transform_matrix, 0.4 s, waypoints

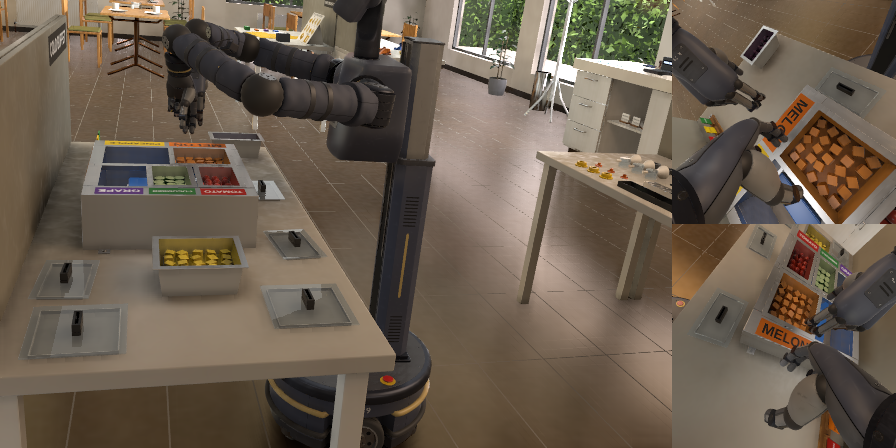R 504 -45 173, -5 -34 -94, 12 93 -34, 68, tips 15 5 124, 24 88 126, 6 88 126, -10 40 66, -21 39 60. L 531 137 175, 4 34 -94, 14 93 34, 68, tips 15 -5 124, 23 -88 125, 6 -89 125, -10 -40 67, -21 -39 59. Base. Camera 442 1907 576, -17 -92 -34, -98 15 9
right matrix: -0.991 0.121 -0.053 0.504 0.132 0.932 -0.339 -0.045 0.008 -0.343 -0.939 0.173; gripper: 0.068; thumb: 0.015 0.005 0.124; index: 0.024 0.088 0.126; middle: 0.006 0.088 0.126; ring: -0.010 0.040 0.066; little: -0.021 0.039 0.060
left matrix: -0.989 0.142 0.041 0.531 0.147 0.928 0.342 0.137 0.010 0.344 -0.939 0.175; gripper: 0.068; thumb: 0.015 -0.005 0.124; index: 0.023 -0.088 0.125; middle: 0.006 -0.089 0.125; ring: -0.010 -0.040 0.067; little: -0.021 -0.039 0.059
base: 0.000 0.000 0.000

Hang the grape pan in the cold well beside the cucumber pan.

right matrix: -0.990 0.129 -0.057 0.503 0.141 0.930 -0.338 -0.047 0.009 -0.343 -0.939 0.174; middle: 0.006 0.088 0.125
left matrix: -0.989 0.142 0.041 0.531 0.147 0.928 0.342 0.136 0.010 0.345 -0.939 0.175; thumb: 0.015 -0.006 0.124; index: 0.024 -0.088 0.125; ring: -0.009 -0.040 0.066
base: -0.001 0.000 -0.235
